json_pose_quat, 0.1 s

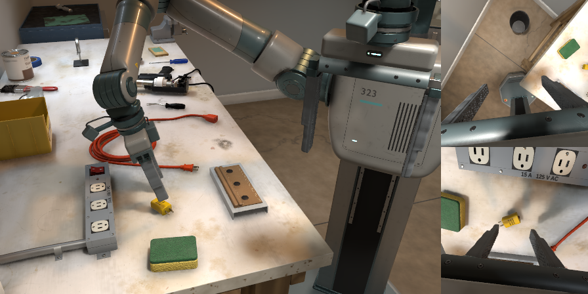R 438 -449 966, -19 20 -96, -72 -69 0, 74. L 522 -23 1223, 0 0 -100, 0 -100 0, 128. Camera 1028 24 1510, -76 -40 -51, -47 88 1
{"right": {"position": [0.438, -0.449, 0.966], "rotation": [0.054, -0.911, 0.390, 0.126], "gripper": 0.074}, "left": {"position": [0.522, -0.023, 1.223], "rotation": [0.001, -1.000, 0.000, 0.001], "gripper": 0.128}}

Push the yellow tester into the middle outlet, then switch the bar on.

{"right": {"position": [0.437, -0.454, 0.967], "rotation": [0.085, -0.869, 0.461, 0.160]}, "left": {"position": [0.522, -0.024, 1.223]}}
